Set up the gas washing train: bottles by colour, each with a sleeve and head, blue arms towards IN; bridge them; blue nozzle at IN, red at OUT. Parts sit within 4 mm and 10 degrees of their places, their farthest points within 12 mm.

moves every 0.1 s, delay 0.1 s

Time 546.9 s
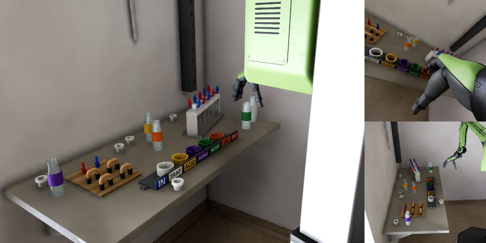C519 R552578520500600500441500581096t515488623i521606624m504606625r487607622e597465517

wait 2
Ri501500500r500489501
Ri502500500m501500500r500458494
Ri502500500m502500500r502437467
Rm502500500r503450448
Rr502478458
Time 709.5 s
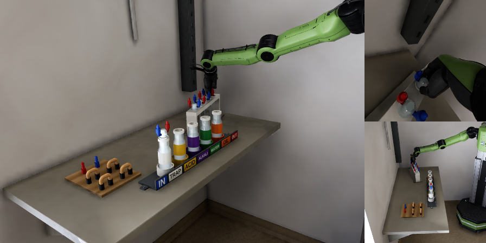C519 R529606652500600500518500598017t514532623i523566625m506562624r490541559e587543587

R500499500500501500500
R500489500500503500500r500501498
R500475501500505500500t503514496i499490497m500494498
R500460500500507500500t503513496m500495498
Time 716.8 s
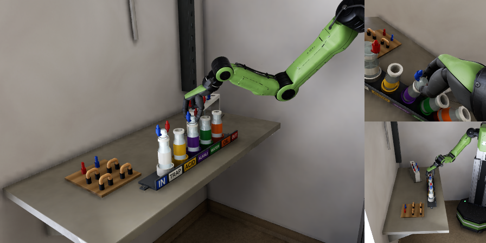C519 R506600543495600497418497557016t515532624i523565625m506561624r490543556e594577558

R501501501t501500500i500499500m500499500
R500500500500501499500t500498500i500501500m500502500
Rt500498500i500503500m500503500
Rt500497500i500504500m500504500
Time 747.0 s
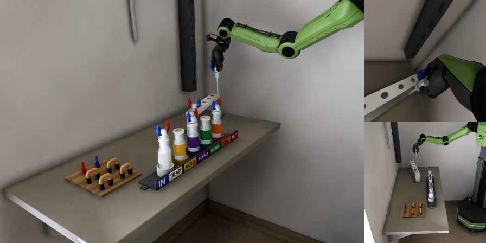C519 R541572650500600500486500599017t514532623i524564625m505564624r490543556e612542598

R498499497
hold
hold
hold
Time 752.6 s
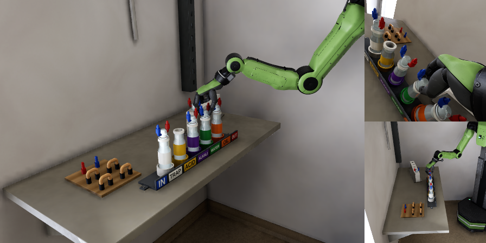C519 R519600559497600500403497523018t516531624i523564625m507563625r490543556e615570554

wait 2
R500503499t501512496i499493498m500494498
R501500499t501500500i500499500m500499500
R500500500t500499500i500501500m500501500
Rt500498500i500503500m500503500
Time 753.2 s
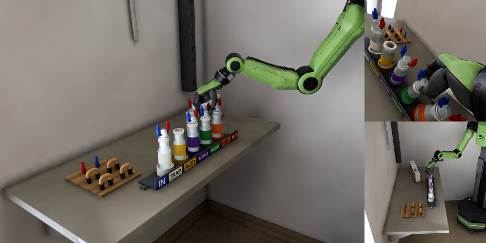C519 R519600559497600500403497523019t516530624i524565625m507563625r490543556e615570554

Rt500497500i500504500m500504500
Rt500497500i500504500m500504500
Ri500502500
Rt500498500i500499500m500502500r500499501
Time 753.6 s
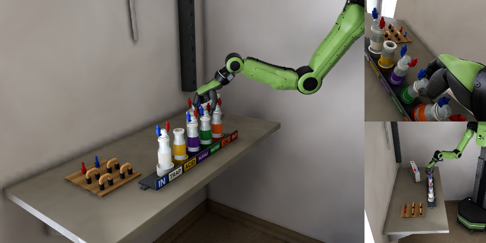C519 R519600559498600500403498523027t516527624i524569625m507568625r490543556e615570554

R500496500t500498500i500499500r500498505
R500484500500500499500i500501500m500501500r500499505
R500472500r500499505
R500464500500501498500t500499500r500499505
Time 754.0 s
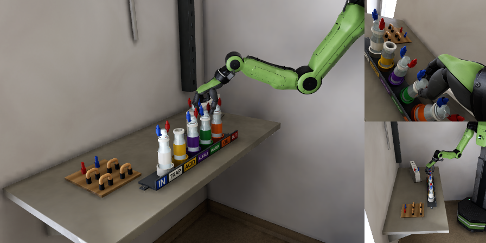C519 R519596559498600500403498523030t515525624i524569625m507570625r490542561e613569554

R501464504500502498500t500493500i500506500m500507500r500499504
R502472513500505499500t500489500i500510500m500511500r500499503
R505484525500510500500
R508496539500515500500
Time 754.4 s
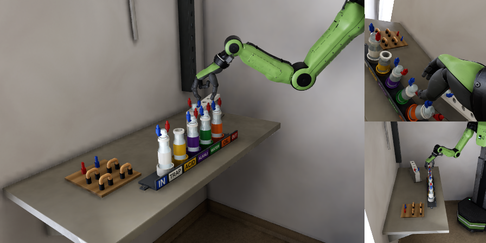C519 R520584561500600500404500527042t515519624i524575625m507576625r490540565e610566556

R509503549500518500500
R510508553500519499500
R511508554500519500500
R511507554500519500500
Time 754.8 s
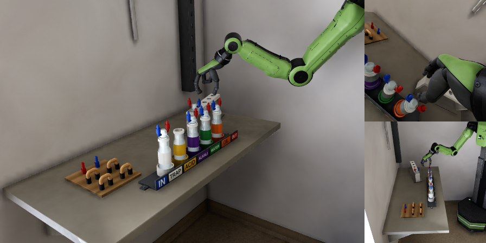C519 R522584580500600500413500549052t515513624i524580625m507581625r490540566e612564567

R511507554500519500500
R511506555500519500500
R512507555500519500500
R511507555500518500500
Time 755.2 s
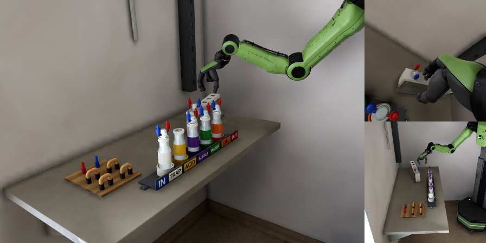C519 R526587602500600500430500571052t515513624i524580625m507581625r490540566e614561579

R512507556500518500500
R512506556501517500500
R513506554501515500500
R513506551501513500500
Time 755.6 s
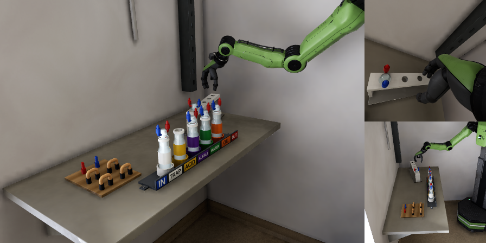C519 R530590626500600499451501587052t515513624i524580625m507581625r490540566e613554588

R512505545501511500500
R510503535500508500500
R508502523501505500500
R505500511
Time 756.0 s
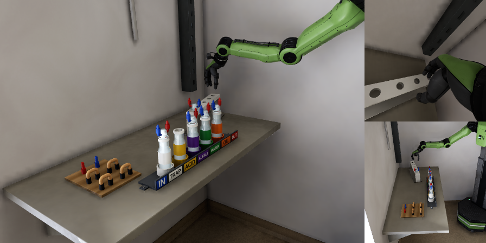C519 R534592646500600499466501594052t515513624i524580625m507581625r490540566e611546594

hold
R501499500500500500500
hold
hold
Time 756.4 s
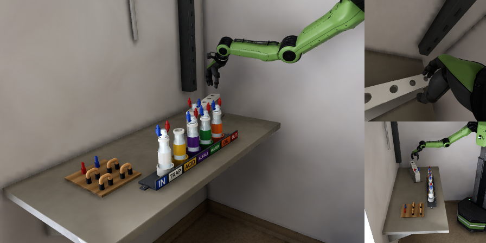C519 R535592648500600500467500595052t515513624i524580625m507581625r490540566e611546594

B500500503
B500500514
R500500499 B500500533
R498500498 B500500550
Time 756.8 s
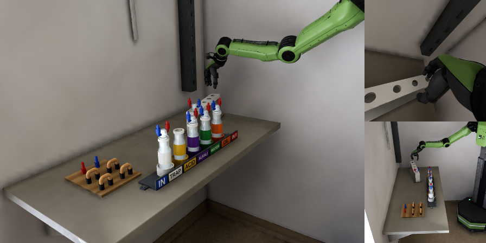C519 R529593642500600500464500593052t515513624i524580625m507581625r490540566e607546591

R498500497 B500500556
B500500551
B500500536
B500500517
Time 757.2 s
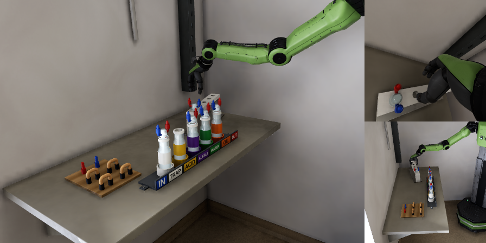C519 R510593620500600500451500587052t515513624i524580625m507581625r490540566e597546582

R502500503
hold
hold
hold
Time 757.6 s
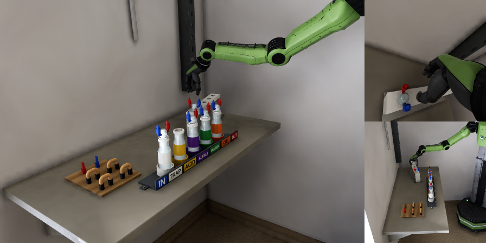C519 R509593618500600500450500587052t515513624i524580625m507581625r490540566e594546580

hold
R500511500500498500500
R500521500500497500500
R499524500500496500500
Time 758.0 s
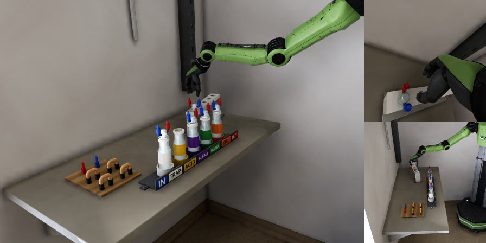C519 R509596618500600500449500586052t515513624i524580625m507581625r490540566e594546580

R499519499500496500500
R501514497
R503510496
R503505493
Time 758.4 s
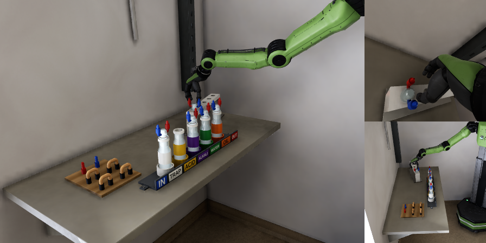C519 R510603618500600500445500584052t515513624i524580625m507581625r490540566e595548578

R503502489500499500500
R501500487500498500500
R499500487500497500500
R495500487500496500500
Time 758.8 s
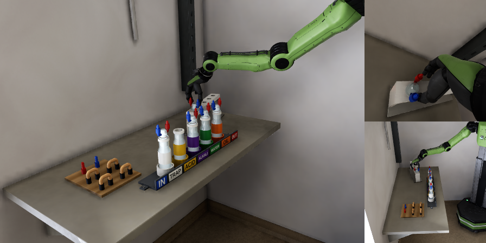C519 R510604613500600500443500582052t515513624i524580625m507581625r490540566e597551578

R493500488500495500500
R490500490500495500500
R489499492500494500500
R488499494500494500500
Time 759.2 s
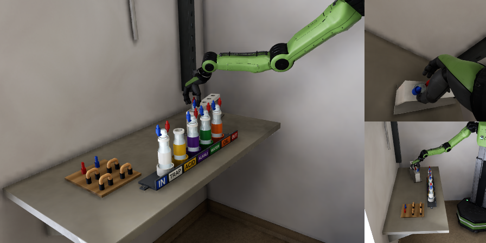C519 R507604609500600500437500578052t515513624i524580625m507581625r490540566e595551575

R487500496500494500500
R487500499500495501500
R488500501500496501500
R492500502500497500500
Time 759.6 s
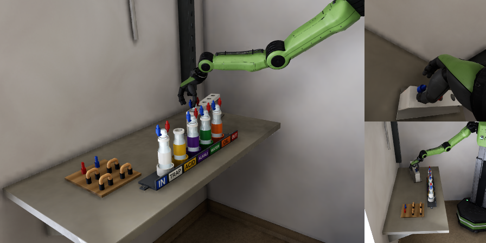C519 R502604608500600500432500573052t515513624i524580625m507581625r490540566e592548573

R496499501
hold
hold
R506500498500502500500
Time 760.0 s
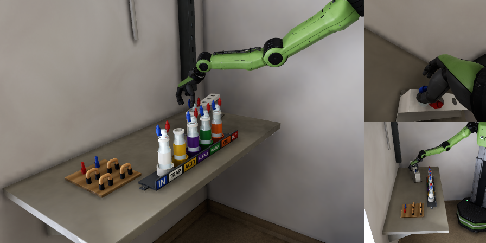C519 R500604608500600500430500572052t515513624i524580625m507581625r490540566e589546572

R512501496500504500500
R515503496500504500500
R515503498500504500500t500505500i500496500m500496500
R514504500500505500500i500495500m500495500
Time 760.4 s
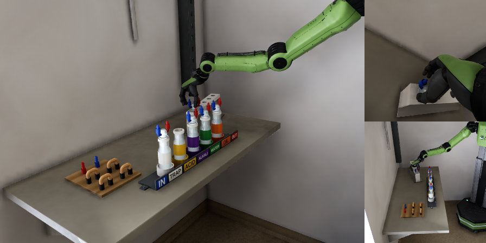C519 R505605607500600500434500575052t515513624i524580625m507581625r490540566e594550574

R512505500500504500500
R507504500500502500500t500505500
R503501500500501500500t500512499i500495500m499496499r500501498
Rt501515498i499493499m499494499r500500497
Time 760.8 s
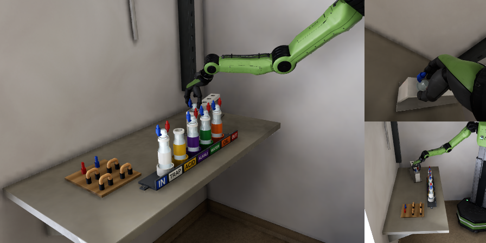C519 R509606607500600500437500578038t515522624i524574625m506575625r490540565e598554576

Rt501513498i499493499m500493499r500500497
Rt501516496i499490498m500490498r500500497
Rt501517495i500491499m500491498r500500497
Rt501518494i500491498m500491497
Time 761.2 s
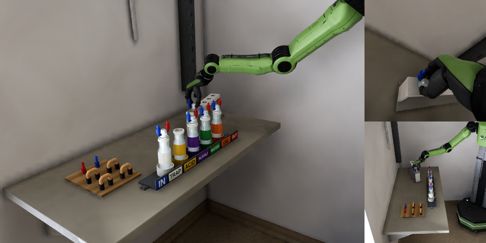C519 R509606607500600500438500578019t516532622i523566624m506567624r490541561e598554576

Rt501518494i499490498m500490497r500501497
hold
Rt502519493i499490497m500490497r500501497
Rt502521493m500490497r500501498
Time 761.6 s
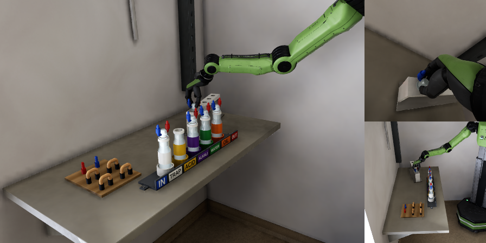C519 R509606607500600500438500578018t516532623i523564624m506566624r490542558e598554576

hold
R500499500
R499490500500502500500
R499477500500504500500
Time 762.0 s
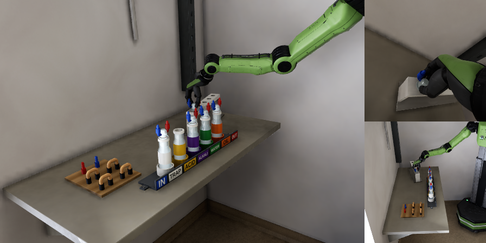C519 R509605607500600500438500579018t516533623i524564624m507566624r490542556e598553576

R499461500500505500500
R500452500500506500500
R500449500500506500500
R501452499500505500500
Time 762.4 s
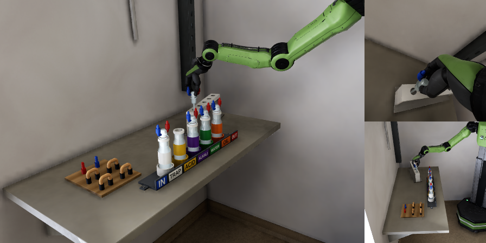C519 R509587607500600500445500584017t516533623i524564624m507566624r490542556e596550578

R501459496
R502468489500500499500
R503477477500496499500
R504484468500494500500
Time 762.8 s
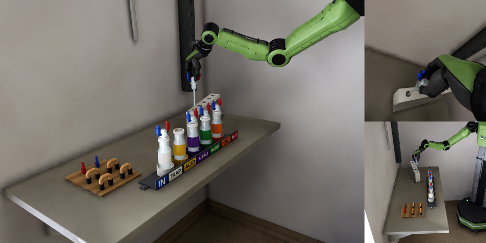C519 R510573604500600500446500584017t516533623i524564624m507566624r490542556e594547579

R505491469500494500500
R504495477500495500500
R502498487
hold
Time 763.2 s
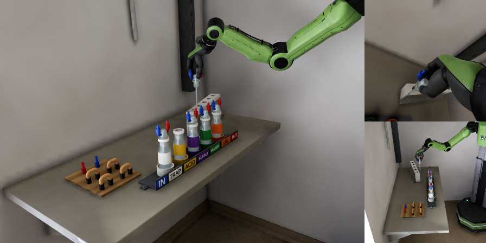C519 R512570593499600500439500579017t516533623i524564624m507566624r490542556e596551576

Rt503521492i498490497m499489496r500501499
hold
R499499500500499500500 B500500501
B500500509
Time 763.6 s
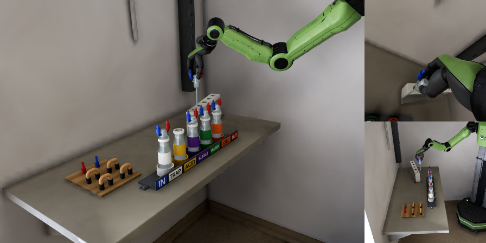C519 R512570593500600500439500579017t517533623i524564624m506566624r490543555e596551576

R500500500 B500500525
R500500498 B500500543
B500500557
B500500566
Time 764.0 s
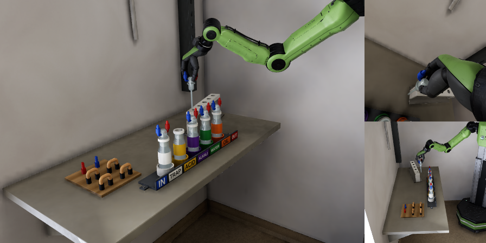C519 R503570574500600500431500572017t517533623i524564624m506566624r490543555e588551567

R500499499 B500500570
B500500568
B500500561
B500500550
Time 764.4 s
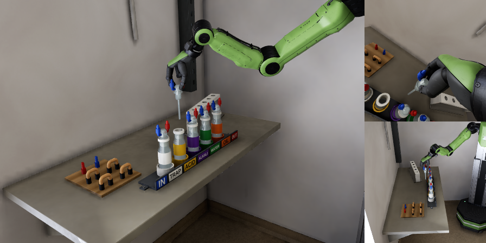C519 R491570539500600500418500557017t517533623i524564624m506566624r490543555e576550548

B500500534
R500500501 B500500516
R501500503
hold
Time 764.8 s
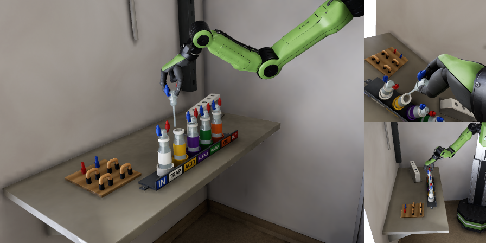C519 R489570527500600500414500552017t517533623i524564624m506566624r490543555e573550542

hold
hold
hold
R506499495500499500500
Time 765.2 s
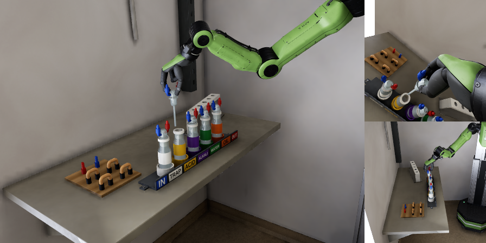C519 R489570528500600500414500552017t517533623i524564624m506566624r490543555e573551542

R510499491500498500500
R508500492
R503499496
hold
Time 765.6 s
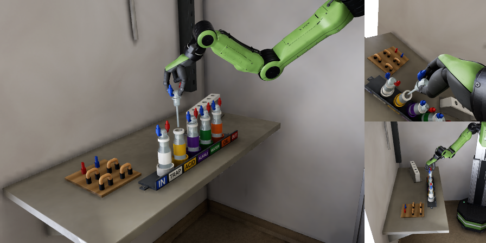C519 R492570525500600500414500550017t517533623i524564624m506566624r490543555e575552542

R500500500
R500502500t501522491i498489497m500489496
R501511499502496500500t501523491i498488497
R502521498504491500500t501524490i498487496m500487495
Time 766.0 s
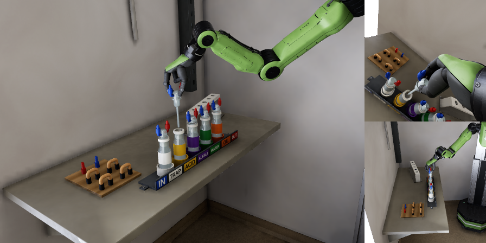C519 R492571525500600501413499549017t517533623i524565625m506566625r490543555e575553542

R502529499504491501500
R501531499502493501500
R500532499501495501500
R500531499500496500500
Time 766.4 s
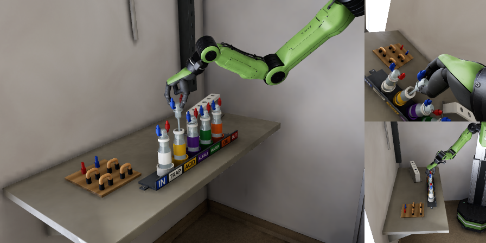C519 R493582525499600505408497539017t517533623i524564625m506566625r490543555e580557544

R501526499500497500500
R500520499500497500500
R500514500
R500511500500498500500
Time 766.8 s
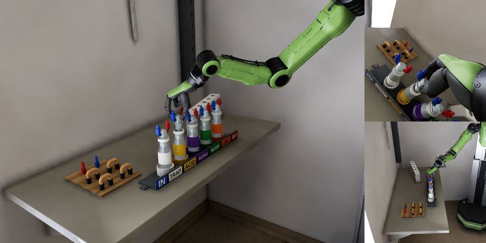C519 R493593525499600505406497535017t517533623i524564625m506566625r490543555e583560544

R501510500
R501512500500499500500
R500514500500499500500
R500516501500498499500
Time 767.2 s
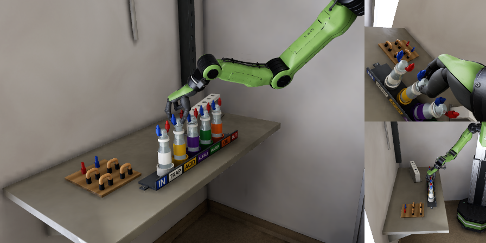C519 R493596525497600505406496533017t516533623i524564625m506566624r490543555e584561544

R501516501
R501514501500499499500
R500510500
hold
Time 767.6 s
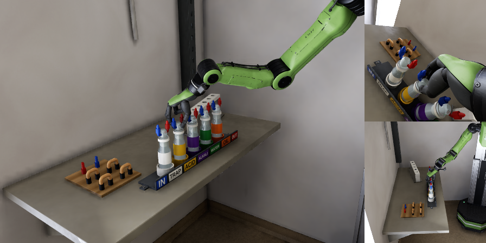C519 R493599525497600505405496531017t516533623i524564625m506566624r490543555e585562544

R500508500500500499500
hold
Rt502518494i498490498m500490497
R501504501t501506498i499497499m500496499
R501501501500501499500t500499500i500501500m500501500
R500500501t500498500i500502500m500502500
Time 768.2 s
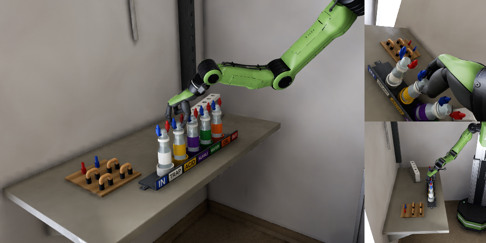C519 R493599525497600505405496531018t516532623i524564625m506566625r490543555e585562544

R500500501500501499500t500497500i500503500m500503500
Rt500497500i500503500m500503500
hold
R500498499t500496500m500501500r500498503
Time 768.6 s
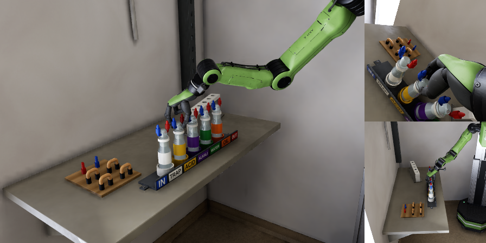C519 R493599525498600505405497532025t516529623i524568625m506570625r490543555e585562544

R500488500499503500500t499496501i500501500r500499505
R500477500498507500500i500501500r500499505
R500467501497511499500t499498501i500501500r500499506
R500464500496512499500t500502500i500498500m500497500r500498506
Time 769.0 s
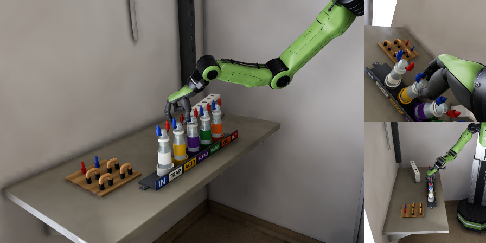C519 R493593525498600503408497538030t515524624i524569625m506571625r490542560e582559544

R500467500497509499500t500504499i500499500m500499500
R500476500499505499500t500502500i500498500m500498500
R500487501t500504500
R500495501t501509498i499496499m500496499r500501498
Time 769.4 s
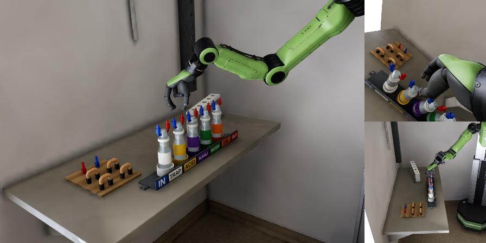C519 R493582525500600500412500548026t515527624i524568625m506569625r490540566e579556543

Rt500501500i500499500m500499500r500500501
Rt500496501i500501501m500500501r500500501
B500500501
B500500511
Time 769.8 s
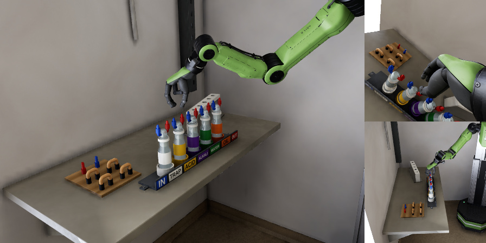C519 R493580525500600500413500549024t515528624i524567625m506567625r490540566e578556543

B500500529
R500500498 B500500547
B500500557
R500499497 B500500557
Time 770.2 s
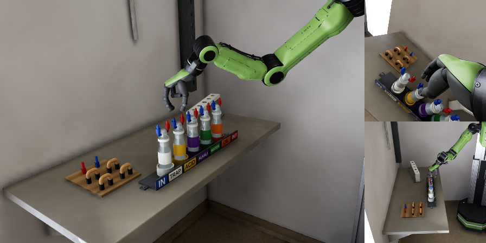C519 R491581512500600500409500542026t515526625i524568626m506568626r490540566e576556536

B500500548
R501500501 B500500530
B501500511
R500500503 B507500500
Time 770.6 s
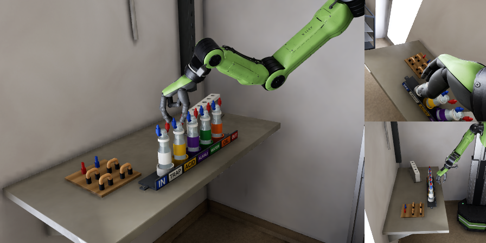C519 R492581485500600500404500529026t515526625i524568626m506567626r490540566e571556521

B515500498
B525500499
B534500499
B543500500
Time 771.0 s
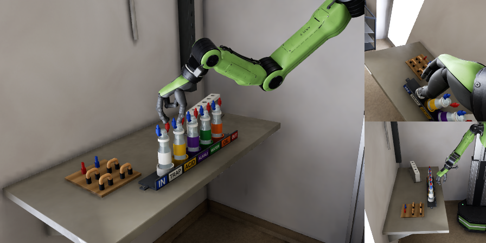C519 R488580483500600500404500529026t515526625i524568626m506567626r490540566e567556518

B550500500
B557500500
B562500500
B566500500
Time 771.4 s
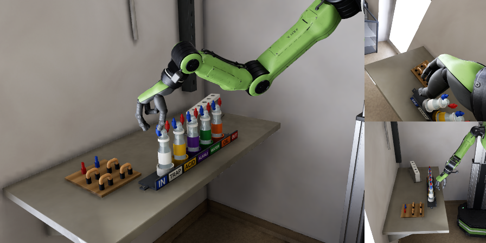C519 R473580469500600500404500529026t515526625i524568626m506567626r490540566e553556504

B569500500
B572500500
B572500500
B572500500
